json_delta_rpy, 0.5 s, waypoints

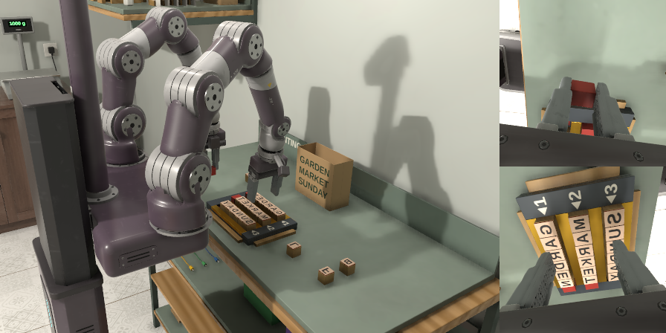R 390 -4 934, -1 18 -98, -100 -3 1, 70. L 360 268 921, 0 1 -100, 100 -4 0, 28. Base. Camera -261 -966 1526, 49 78 -40, 85 -53 2

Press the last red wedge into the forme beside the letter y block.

{"right": {"position": {"x": 0.2, "y": -136.6, "z": 21.8}, "rotation": {"roll": -9.6, "pitch": -0.2, "yaw": 0.0}}, "left": {"position": {"x": -21.6, "y": -109.5, "z": -25.3}, "rotation": {"roll": -0.7, "pitch": 0.1, "yaw": 2.7}, "grip": 0.20}, "base": {"forward": 0.0, "left": 0.1, "turn_left": 0.0}}
